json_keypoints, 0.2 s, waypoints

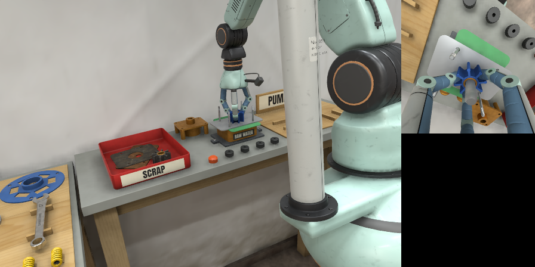R 425 42 75, 0 0 -100, 2 100 0, 28, tips 0 -23 146, 24 12 146, -15 5 147. Base. Camera -411 515 408, 86 -35 -38, -41 -91 -9
{"arm": {"points": [425.7, 41.5, 195.3, 425.0, 18.0, 75.2, 425.8, 66.1, 75.4], "thumb": [0.0, -22.5, 145.7], "index": [24.4, 12.3, 146.2], "middle": [-15.3, 5.4, 146.9]}, "base": [0.0, 0.0, 0.000]}

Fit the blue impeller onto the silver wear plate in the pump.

{"arm": {"points": [425.9, 41.8, 190.6, 424.8, 6.4, 70.5, 425.9, 77.5, 70.6], "thumb": [0.0, -37.5, 145.7], "index": [36.4, 20.3, 146.2], "middle": [-34.3, 18.4, 145.9]}, "base": [0.0, -0.1, 0.000]}
